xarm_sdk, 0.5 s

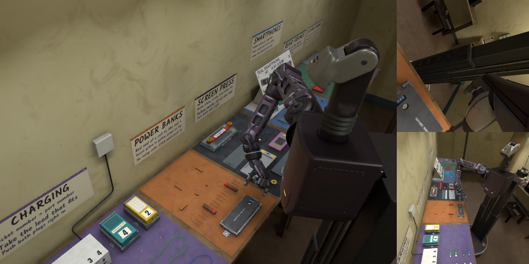R 157 -260 976, 26 42 -87, -85 52 0, 48, tips 12 -2 105, 12 80 105, 6 37 63, -8 34 55, -18 33 49. Base. Camera 275 568 1885, 10 -78 -62, -99 -15 2
arm.set_servo_cartesian([157.2, -260.4, 975.5, -180.0, 29.9, -121.5])
arm.set_gripper_position(504)
arm.move_thumb(12.3, -1.8, 105.0)
arm.move_index(12.4, 80.3, 105.2)
arm.move_middle(5.6, 36.8, 62.8)
arm.move_ring(-8.0, 34.2, 55.4)
arm.move_little(-18.3, 33.1, 49.4)
base.move(0.0, 0.0, 0.0)

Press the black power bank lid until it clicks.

finish()
